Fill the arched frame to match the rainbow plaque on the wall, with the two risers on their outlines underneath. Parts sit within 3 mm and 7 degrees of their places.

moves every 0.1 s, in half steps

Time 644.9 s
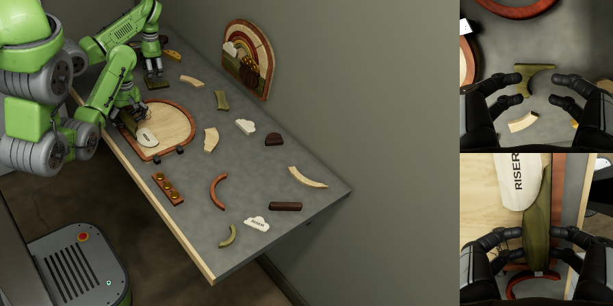C546 R436741511500600500418500442035t518474630i518525630m482526630r482474630e419690436 L448735575500600500462500592040t518528631i518472631m482472631r482528631e391693527

R499500497
R497504497
R497508497
R498506499
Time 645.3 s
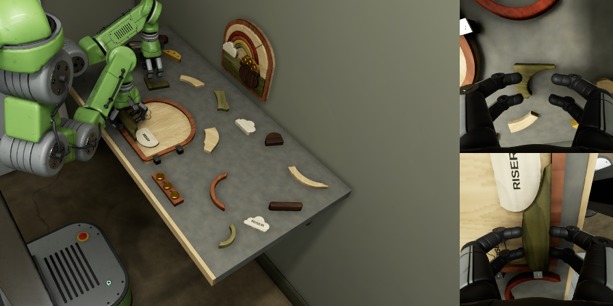C546 R436742511500600500418500442035t518474630i518525630m482526630r482474630e419691436 L448735575500600500462500592040t518528631i518472631m482472631r482528631e391693527

R500506500
R499506497
R497504497
R494502498
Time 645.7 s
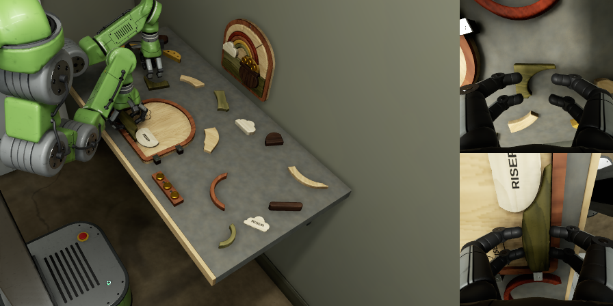C546 R436743511500600500418500442035t518474630i518525630m482526630r482474630e419691436 L448735575500600500462500592040t518528631i518472631m482472631r482528631e391693527

R494500498
R496500499
hold
hold
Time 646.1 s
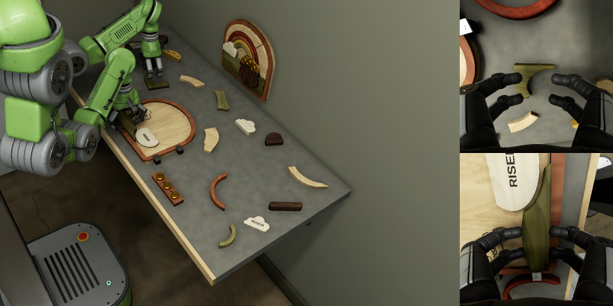C546 R435744511500600500418500442035t518474630i518525630m482526630r482474630e419692436 L448735575500600500462500592040t518528631i518472631m482472631r482528631e391693527

Rt500505498i500492498m500491498r500510497 L515506493
Rt500502499i500497499m500496499r500504499 L531516485
Rt500499500i500500499m500499500r500500501 L541524480
Ri500501500m500501500r500499500 L541528479
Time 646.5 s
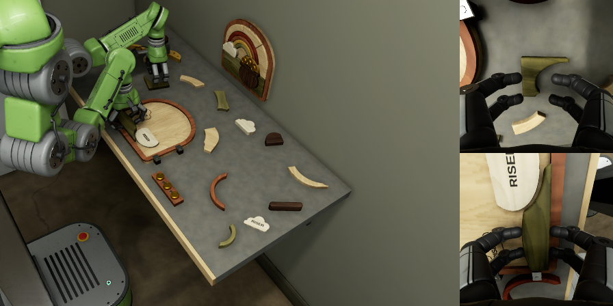C546 R435744511500600500418500442037t518473630i518526630m482526630r482473631e419692436 L455740572500600500462500592040t518528631i518472631m482472631r482528631e394693527

R499498497t500498500i500502500m500502500r500499500 L526518486
R499496497t500498500m500502500r500499499
R499488497r500499499 L499498497
R501478498
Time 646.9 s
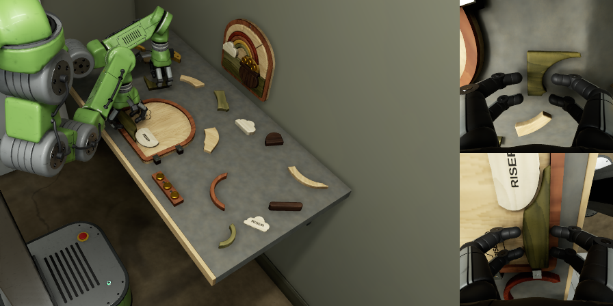C546 R435742511500600500418500442041t518471630i518528630m482528630r482472630e419691436 L457741571500600500462500592040t518528631i518472631m482472631r482528631e396693526

R509476493500498500500i500501500r500499500
R522478486500496500500t500501500i500500501m500499500r500501500
R545484474500494500500
R569488461498492499500
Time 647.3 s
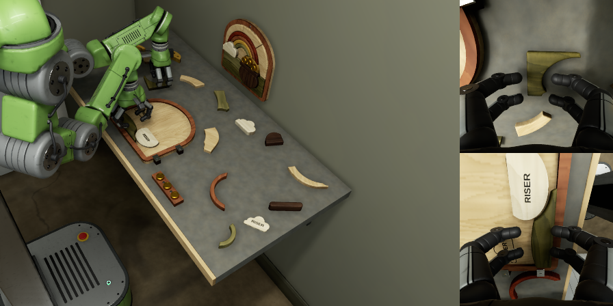C546 R443738507500600501420500439040t518472630i518528631m482528630r482472630e420689435 L457741571500600500462500592040t518528631i518472631m482472631r482528631e396693526

R593494446498490499500
R610498435500486500500
R614498428500486500500
R616498424499486497500
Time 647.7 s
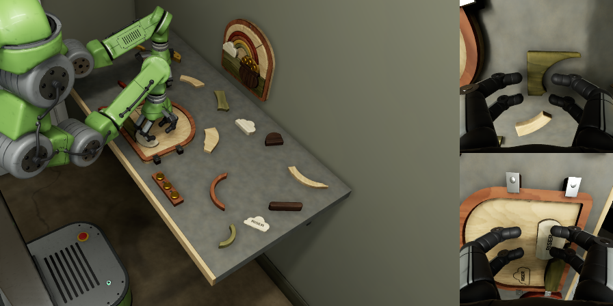C546 R466737493499600501427500432040t518472630i518528631m482528630r482472630e423688431 L457741571500600500462500592040t518528631i518472631m482472631r482528631e396693526

R613500421499484497500
R611500418499484497500
R610498416499486497500
R609498413499486497500
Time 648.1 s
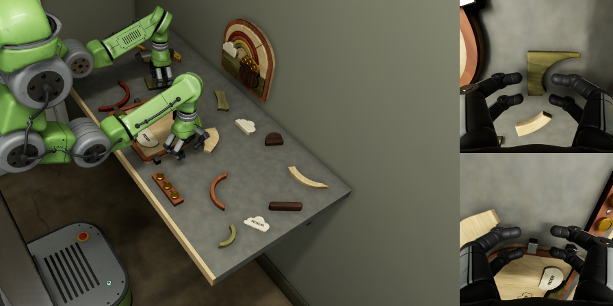C546 R490737476499600500435500424040t518472630i518528631m482528630r482472630e429686429 L457741571500600500462500592040t518528631i518472631m482472631r482528631e396693526

R606498410499486497500
R602500409499486497500
R601500404499484497500 L498498499
R598498403499484497500
